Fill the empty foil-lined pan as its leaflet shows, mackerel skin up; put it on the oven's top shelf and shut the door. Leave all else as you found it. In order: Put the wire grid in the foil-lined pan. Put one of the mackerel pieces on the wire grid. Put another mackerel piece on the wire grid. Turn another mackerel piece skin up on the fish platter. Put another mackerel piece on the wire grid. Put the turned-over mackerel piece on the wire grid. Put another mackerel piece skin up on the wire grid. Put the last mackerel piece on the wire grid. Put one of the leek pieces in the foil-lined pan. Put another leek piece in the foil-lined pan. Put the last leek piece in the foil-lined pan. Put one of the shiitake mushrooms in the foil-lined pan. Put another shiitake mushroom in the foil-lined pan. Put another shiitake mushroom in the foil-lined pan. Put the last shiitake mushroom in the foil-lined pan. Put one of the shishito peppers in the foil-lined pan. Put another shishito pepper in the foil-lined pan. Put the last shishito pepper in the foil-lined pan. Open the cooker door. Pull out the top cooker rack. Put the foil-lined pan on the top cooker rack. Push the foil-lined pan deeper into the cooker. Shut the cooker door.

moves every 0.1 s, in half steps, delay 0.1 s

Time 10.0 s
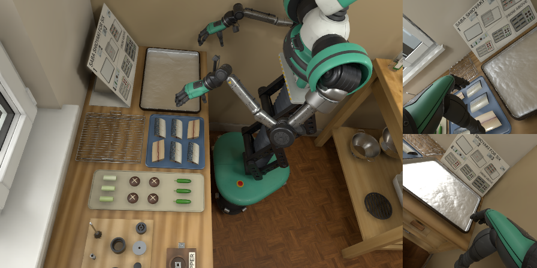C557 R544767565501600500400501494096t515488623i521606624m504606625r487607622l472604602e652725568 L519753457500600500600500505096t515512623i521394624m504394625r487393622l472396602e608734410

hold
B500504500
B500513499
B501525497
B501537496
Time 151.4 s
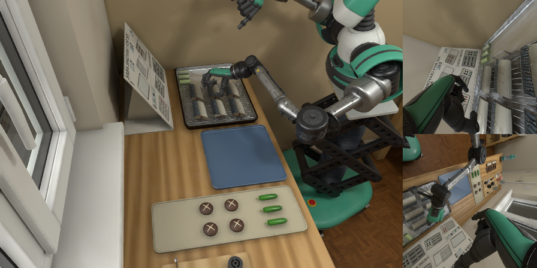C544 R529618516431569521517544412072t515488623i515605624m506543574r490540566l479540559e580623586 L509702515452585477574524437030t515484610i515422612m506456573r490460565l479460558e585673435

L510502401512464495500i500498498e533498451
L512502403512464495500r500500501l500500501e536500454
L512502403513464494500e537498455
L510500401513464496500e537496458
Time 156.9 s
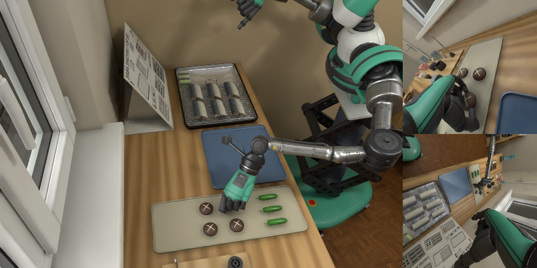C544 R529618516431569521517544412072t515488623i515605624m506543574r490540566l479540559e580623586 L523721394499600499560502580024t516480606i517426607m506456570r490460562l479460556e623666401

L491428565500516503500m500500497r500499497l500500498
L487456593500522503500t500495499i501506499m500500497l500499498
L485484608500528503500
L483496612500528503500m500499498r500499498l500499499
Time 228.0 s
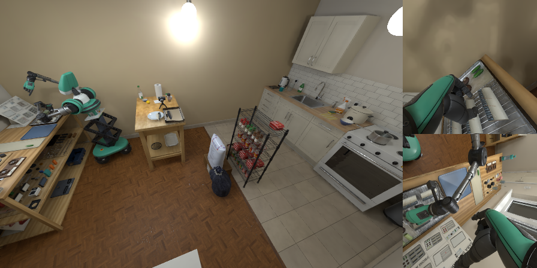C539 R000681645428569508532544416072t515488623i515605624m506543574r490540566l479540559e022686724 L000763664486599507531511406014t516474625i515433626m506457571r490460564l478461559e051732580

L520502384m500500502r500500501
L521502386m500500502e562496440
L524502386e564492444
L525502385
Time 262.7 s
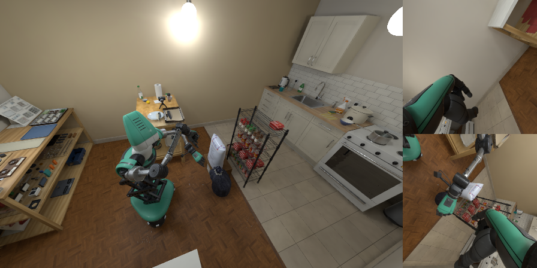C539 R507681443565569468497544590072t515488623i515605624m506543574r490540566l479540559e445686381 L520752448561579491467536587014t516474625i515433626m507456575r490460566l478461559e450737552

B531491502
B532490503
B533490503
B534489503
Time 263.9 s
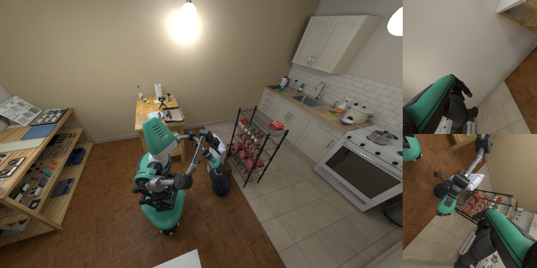C539 R548681427566569470495544590072t515488623i515605624m506543574r490540566l479540559e487686365 L561752433561579493465536586014t516474625i515433626m507456575r490460566l478461559e488737535

B542488504
B542487504
B542486504
B543486503
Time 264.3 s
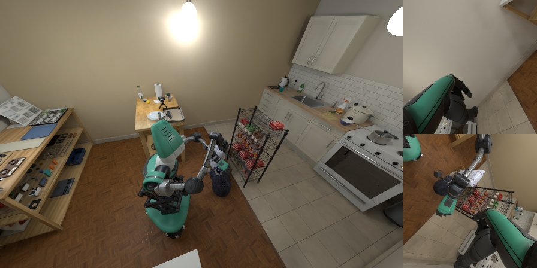C539 R564681422566569471494544589072t515488623i515605624m506543574r490540566l479540559e504686358 L577752427561579493464536586014t516474625i515433626m507456575r490460566l478461559e503737529

B544487503
B544487503
B544486504
B545486504
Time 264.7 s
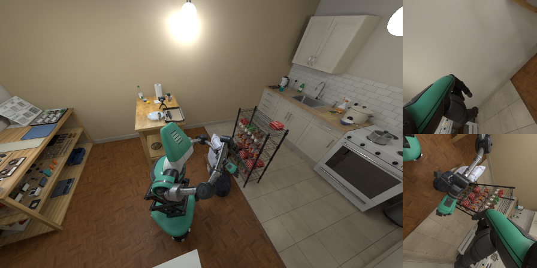C539 R581681415567569471493544589072t515488623i515605624m506543574r490540566l479540559e521686352 L594752421561579494463536586014t516474625i515433626m507456575r490460566l478461559e520737522

B546486504
B545486503
B545486504
B545487504
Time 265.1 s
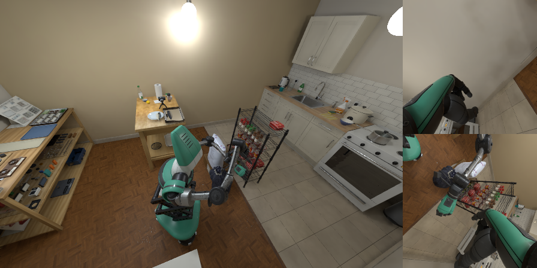C539 R599682409567569472492544589072t515488623i515605624m506543574r490540566l479540559e540686345 L612752415561579494462536585014t516474625i515433626m507456575r490460566l478461559e536737516

B546487504
B545486503
B546486503
B545486504
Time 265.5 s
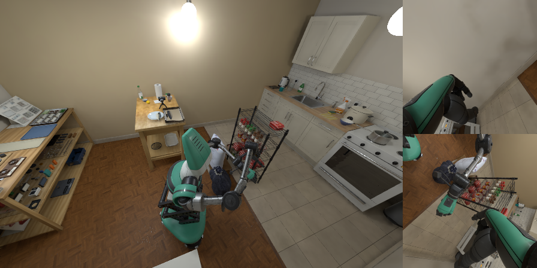C539 R617681404567569473491544589072t515488623i515605624m506543574r490540566l479540559e558686339 L630752410561579495461536585014t516474625i515433626m507456575r490460566l478461559e553737509

B545486504
B544486504
B545487503
B544487503
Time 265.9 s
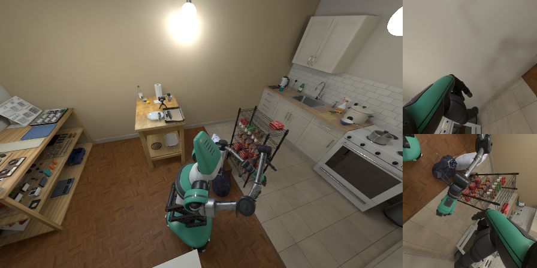C539 R635681398568569473490544589072t515488623i515605624m506543574r490540566l479540559e577686332 L648752404561579496460536585014t516474625i515433626m507456575r490460566l478461559e570737503

B544486504
B543486504
B543487503
B542487503
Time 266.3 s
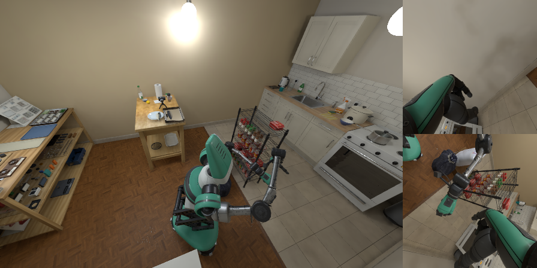C539 R652681393568569474489544589072t515488623i515605624m506543574r490540566l479540559e595686326 L665752399561579496459536584014t516474625i515433626m507456575r490460566l478461559e586737497

B542487504
B541488504
B541488503
B540488503
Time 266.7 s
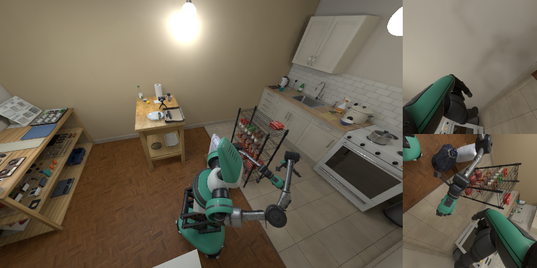C539 R669681388568569475488544589072t515488623i515605624m506543574r490540566l479540559e613686321 L682752395561579497459536584014t516474625i515433626m507456575r490460566l478461559e602737492

B539488503
B537488503
B537488503
B536489503
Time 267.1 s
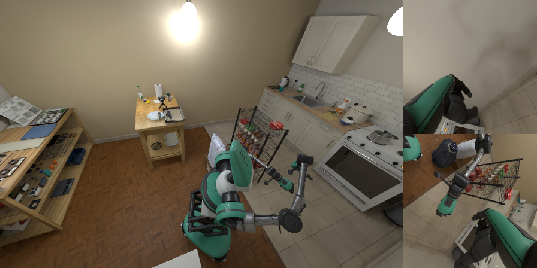C539 R685681384568569475487544589072t515488623i515605624m506543574r490540566l479540559e629686316 L697752390561579497458536583014t516474625i515433626m507456575r490460566l478461559e617737486

B535490503
B534490503
B533490503
B532490502
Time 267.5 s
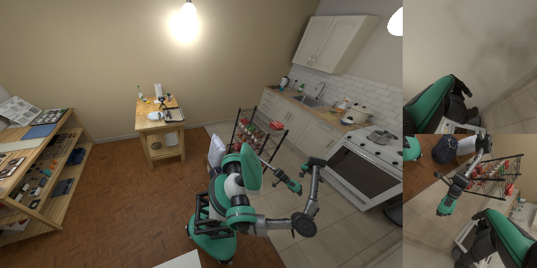C539 R699681380568569476487544589072t515488623i515605624m506543574r490540566l479540559e644686312 L711752387562579498457536583014t516474625i515433626m507456575r490460566l478461559e630737482

B531490502
B530491502
B528491503
B527492502
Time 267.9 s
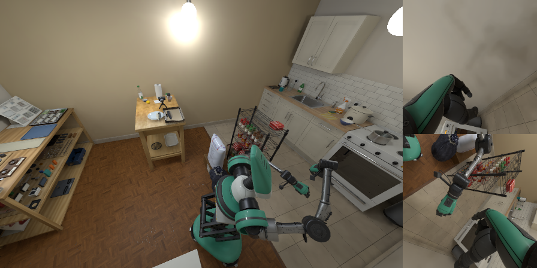C539 R711681376569569476486544589072t515488623i515605624m506543574r490540566l479540559e657686308 L723752383561579498457536583014t516474625i515433626m507456575r490460566l478461559e642737478

B526492502
B525492502
B523492502
B522493502
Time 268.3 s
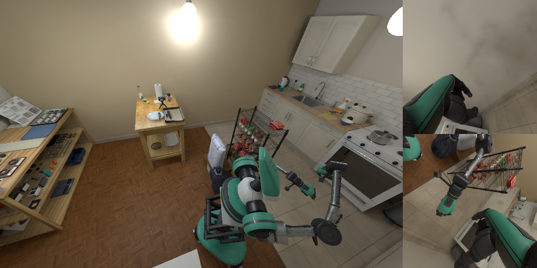C539 R720681374569569477486544589072t515488623i515605624m506543574r490540566l479540559e668686305 L732752381562579499456536583014t516474625i515433626m507456575r490460566l478461559e652737475

B521494502
B520494502
B518495501
B516495501
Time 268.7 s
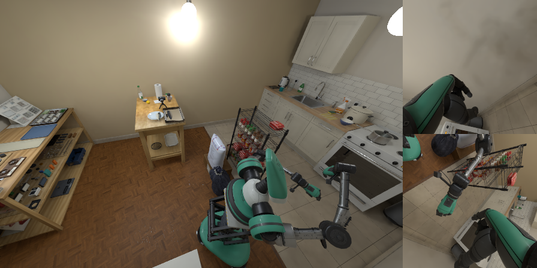C539 R730681372569569477485544588072t515488623i515605624m506543574r490540566l479540559e677686303 L742752379562579499456536582014t516474625i515433626m507456575r490460566l478461559e660737473

B514496501
B513496501
B512496501
B511496501
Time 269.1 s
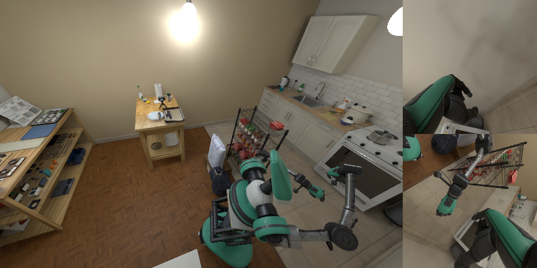C539 R735681370569569477485544588072t515488623i515605624m506543574r490540566l479540559e683686301 L747752377562579499456536582014t516474625i515433626m507456575r490460566l478461559e666737471

B509497501
B507498500
B506499500
B504499500
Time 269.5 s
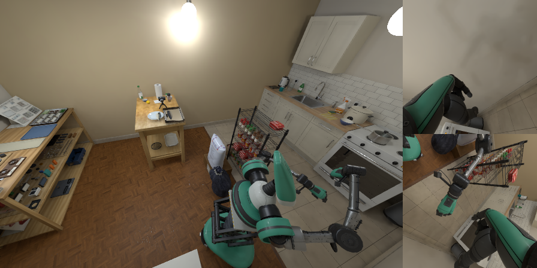C539 R739682369569569477485544588072t515488623i515605624m506543574r490540566l479540559e687686300 L751752376561579499455536582014t516474625i515433626m507456575r490460566l478461559e669737470

B503499501
hold
B501500500
B502501500
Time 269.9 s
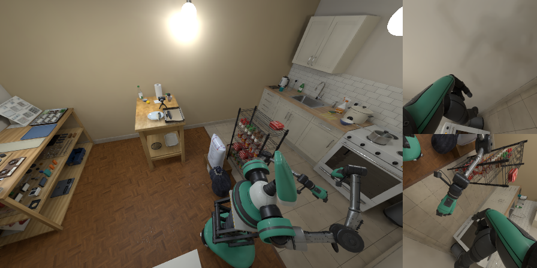C539 R740681369569569478485544588072t515488623i515605624m506543574r490540566l479540559e688686300 L752752376562579499455536582014t516474625i515433626m507456575r490460566l478461559e671737469

B505502500
B508503501
B510504501
B512505502
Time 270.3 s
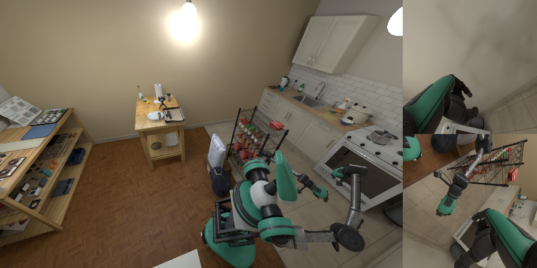C539 R742681370569569478485544588072t515488623i515605624m506543574r490540566l479540559e690686300 L754752377562579500455536582014t516474625i515433626m507456575r490460566l478461559e672737470

B514506502
B517506502
B519507502
B521508502
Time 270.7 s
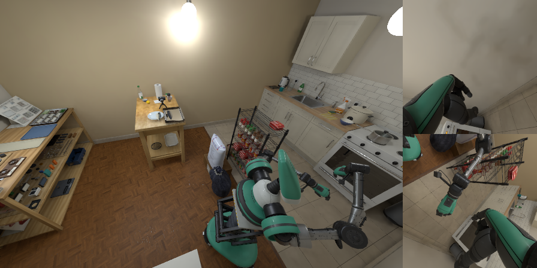C539 R748681373569569478484544588072t515488623i515605624m506543574r490540566l479540559e696686303 L760752381562579500455536582014t516474625i515433626m507456575r490460566l478461559e677737473

B523509502
B525509503
B526510503
B528511503
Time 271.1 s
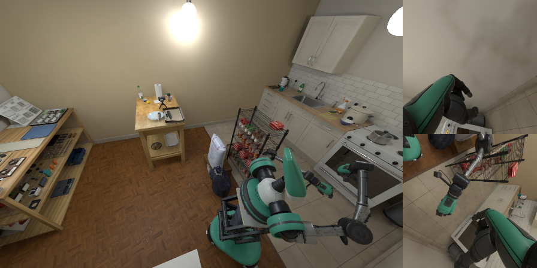C539 R757681378569569479483544588072t515488623i515605624m506543574r490540566l479540559e706686307 L770752385562579500454536581014t516474625i515433626m507456575r490460566l478461559e686737477

B530511503
B532512504
B533513504
B535513504
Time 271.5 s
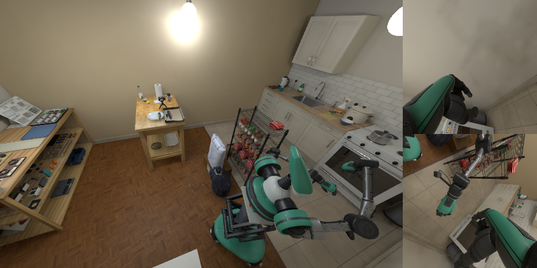C539 R770681384570569479483544588072t515488623i515605624m506543574r490540566l479540559e718686312 L782752391562579501453536581014t516474625i515433626m507456575r490460566l478461559e697737482

B537513505
B538514505
B539515504
B540515504
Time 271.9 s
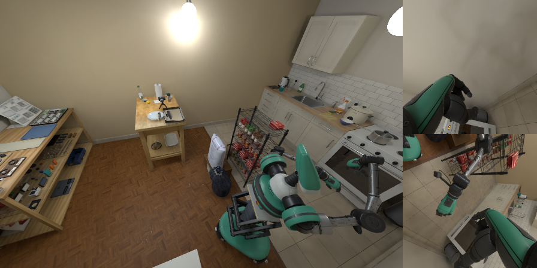C539 R785681391570569480481544588072t515488623i515605624m506543574r490540566l479540559e734686319 L797752399562579502452536580014t516474625i515433626m507456575r490460566l478461559e710737488

B541516505
B541516505
B542516505
B543516505
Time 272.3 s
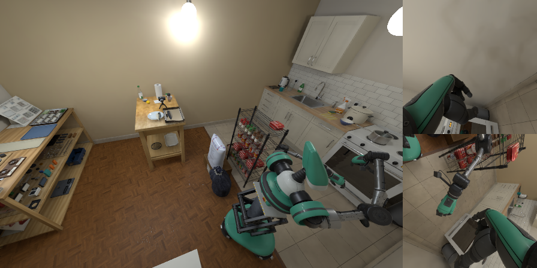C539 R801681400570569481480544588072t515488623i515605624m506543574r490540566l479540559e751686327 L813752408562579502451536580014t516474625i515433626m507456575r490460566l478461559e725737496

B544517505
B544517505
B544517505
B545517505
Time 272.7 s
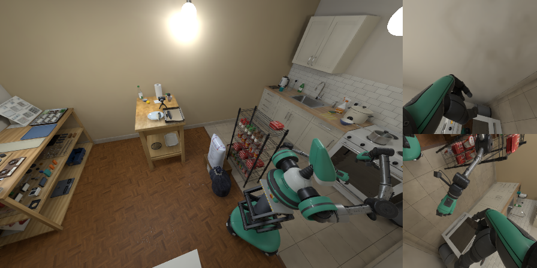C539 R818681410570569482479544587072t515488623i515605624m506543574r490540566l479540559e769686336 L830752418561579503450536579014t516474625i515433626m507456575r490460566l478461559e741737504

B545517505
B545517505
B544517505
B544517505
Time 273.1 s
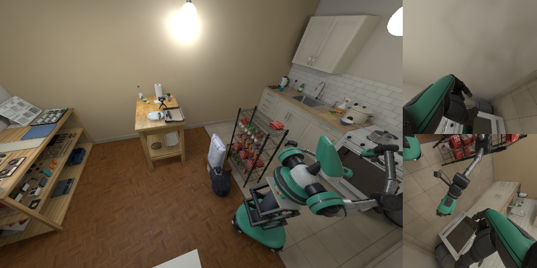C539 R836681420571569483478544587072t515488623i515605624m506543574r490540566l479540559e788686345 L848752428561579504449536578014t516474625i515433626m507456575r490460566l478461559e757737513

B543516506
B543516505
B542516505
B542516505
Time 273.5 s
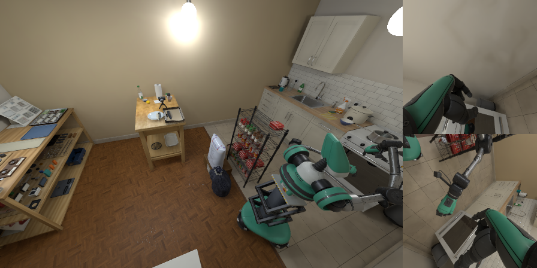C539 R853681430571569484477544587072t515488623i515605624m506543574r490540566l479540559e806686354 L864752438561579505448536578014t516474625i515433626m507456575r490460566l478461559e772737522

B541515505
B540515504
B538515504
B537514504
